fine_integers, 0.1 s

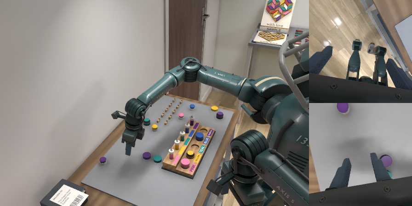R 558 -334 109, 15 -9 -99, -53 -85 0, 41. L 376 153 287, 0 0 -100, 0 -100 0, 110. Base. Camera 678 528 913, -21 -80 -56, -96 27 -3
55776,-33355,10893,29655,-8529,2573,4110,37619,15300,28721,31411,9,15,11000,0,0,0

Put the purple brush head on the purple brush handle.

60554,-35399,9783,29812,-7599,3252,4110,37636,15307,28660,31404,11,4,11000,6,2,0
